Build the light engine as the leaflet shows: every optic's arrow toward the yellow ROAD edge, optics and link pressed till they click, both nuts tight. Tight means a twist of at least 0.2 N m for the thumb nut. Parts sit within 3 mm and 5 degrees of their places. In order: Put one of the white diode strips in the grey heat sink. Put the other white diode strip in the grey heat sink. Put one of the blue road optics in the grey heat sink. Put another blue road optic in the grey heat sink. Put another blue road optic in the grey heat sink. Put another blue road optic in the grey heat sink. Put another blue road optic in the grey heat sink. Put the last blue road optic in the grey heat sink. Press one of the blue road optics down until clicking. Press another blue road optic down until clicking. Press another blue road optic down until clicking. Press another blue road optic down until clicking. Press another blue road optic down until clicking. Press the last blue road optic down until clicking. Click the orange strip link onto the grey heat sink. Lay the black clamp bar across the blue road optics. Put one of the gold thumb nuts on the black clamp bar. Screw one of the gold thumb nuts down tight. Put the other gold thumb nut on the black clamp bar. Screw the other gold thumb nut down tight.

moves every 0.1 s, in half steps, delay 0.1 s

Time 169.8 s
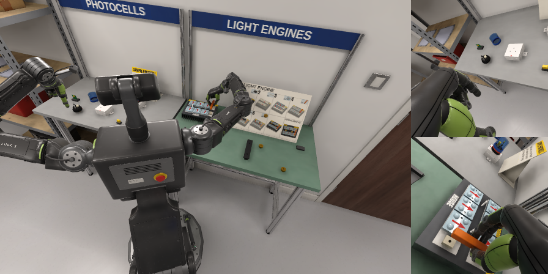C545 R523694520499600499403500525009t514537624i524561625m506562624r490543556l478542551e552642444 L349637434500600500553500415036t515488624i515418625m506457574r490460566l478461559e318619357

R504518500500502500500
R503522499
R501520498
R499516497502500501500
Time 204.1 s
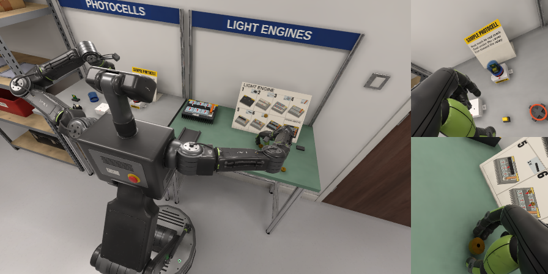C545 R595715448500600501457499590032t515524624i524570625m506570625r490541566l478539559e571647366 L387637479500600500503500400036t515488624i515418625m506457574r490460566l478461559e321618427

Rt500504500i500495500m500496500
Rt500504500i500495500m500496500
Ri500495500m500496500
Rt500504500i500495500m500496500
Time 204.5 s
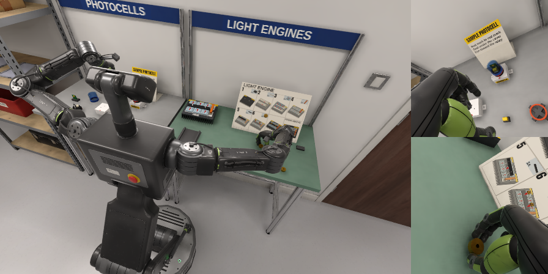C545 R595715448500600501457499590023t515527624i524565626m506566625r490541566l478539559e571647366 L386637479500600500503500400036t515488624i515418625m506457574r490460566l478461559e321618427

Rt500499500i499500500m500496500
Rt500501500i500499500m500499500
Rt500507498i499496499m500498499
Rt501513496i499493498m500497498r500500497l501500497
Rt500509498i499496499m500498499
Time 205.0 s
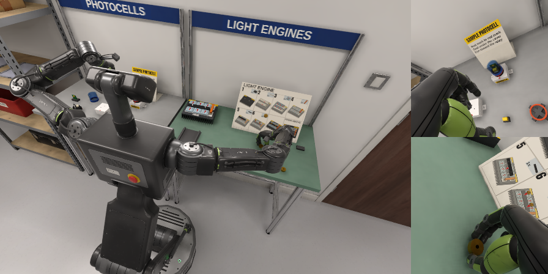C545 R595715448500600501457499590022t515527625i524564626m506564625r490541566l478539559e571647366 L386637479500600500503500400036t515488624i515418625m506457574r490460566l478461559e321618427

R499496497t501509498i499495499m500497499r500500497l501501497
R498484499i499495498r500500497l501501497
R498470499m500496498
R498454499r500500497l500500498
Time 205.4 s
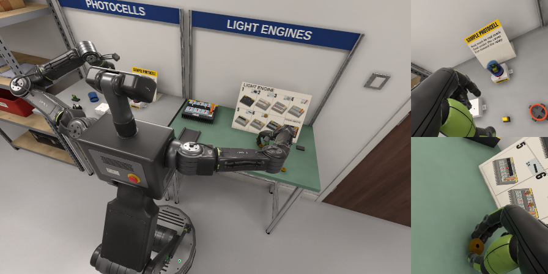C545 R595714448500600501457499590021t515529624i523564626m506565625r490540562l479540556e571647366 L386637479500600500503500400036t515488624i515418625m506457574r490460566l478461559e321618427

R494440498t500509498r500501497l500500498
R485424496
R477418492
R475428492m500497499r500501498l500501498
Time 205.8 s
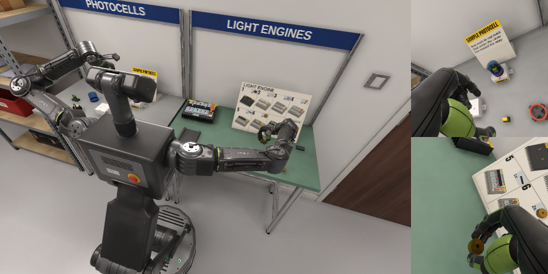C545 R594700447500600501457499590020t515529624i523564625m506564624r490541558l479540553e572642361 L386637479500600500503500400036t515488624i515418625m506457574r490460566l478461559e321618427

R481448494
R488472497
R496488498i500495499r499501499l500501499
hold
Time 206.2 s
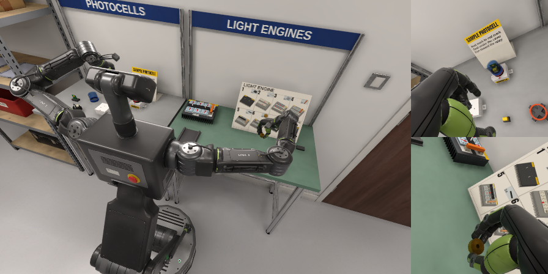C545 R590691446500600501457499590020t515529624i523564625m506564625r490542557l478541551e572640359 L386637479500600500503500400036t515488624i515418625m506457574r490460566l478461559e321618427

R498498499
hold
B501502508
B502507521
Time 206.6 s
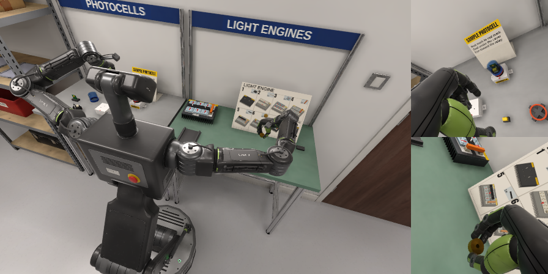C545 R590691447500600501457499590020t515529624i524564625m506564625r489543556l478542551e572640359 L386637479500600500503500400036t515488624i515418625m506457574r490460566l478461559e321618427

B503512535
B504516548
B505519559
B505521566
